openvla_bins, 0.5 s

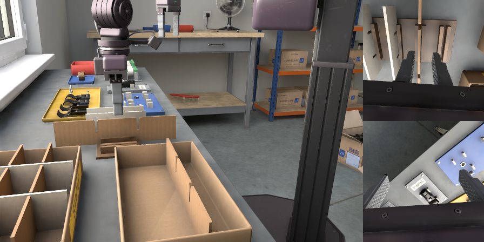R -45 -320 1176, -1 95 32, -39 29 -87, 110. L -144 -31 736, -1 95 32, 17 31 -93, 26. Base. Camera 298, 1 -95 -31

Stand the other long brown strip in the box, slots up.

128 128 128 128 128 128 255 125 129 134 127 119 126 61 128 128 128
